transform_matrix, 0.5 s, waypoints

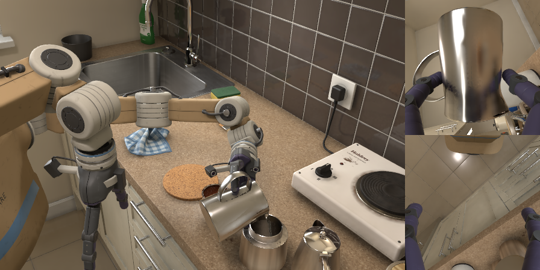R 347 -4 185, 0 0 -100, 0 100 0, 126, tips 0 -74 146, 0 74 147. L 559 131 168, 8 -100 -1, 27 3 -96, 74, tips 0 47 146, 0 -43 146. Camera 604 -466 699, -17 83 -53, 98 20 1
right matrix: -1.000 -0.002 -0.001 0.347 -0.002 1.000 -0.002 -0.004 0.001 -0.002 -1.000 0.185; gripper: 0.126; thumb: 0.000 -0.074 0.146; index: 0.000 0.074 0.147
left matrix: -0.960 0.270 0.079 0.559 -0.073 0.031 -0.997 0.131 -0.272 -0.962 -0.010 0.168; gripper: 0.074; thumb: 0.000 0.047 0.146; index: 0.000 -0.043 0.146

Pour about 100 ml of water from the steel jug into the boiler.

right matrix: -1.000 -0.001 0.000 0.348 -0.001 1.000 -0.001 -0.004 0.000 -0.001 -1.000 0.185
left matrix: -0.978 0.193 0.082 0.562 -0.089 -0.029 -0.996 0.133 -0.190 -0.981 0.045 0.173; gripper: 0.059; thumb: 0.000 0.011 0.138; index: 0.000 0.006 0.129
